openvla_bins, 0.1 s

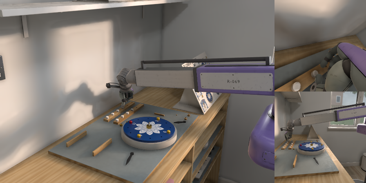R -77 77 1556, 0 94 33, -1 -33 94, 4, tips 17 31 104, 18 64 105, 6 36 87, -8 32 78, -18 32 70. Base. Camera 650, 1 -94 -34

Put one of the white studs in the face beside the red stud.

128 132 129 128 128 128 13 128 128 128 128 128 128 128 128 128 128 128 128 128 128 128 128 128 128
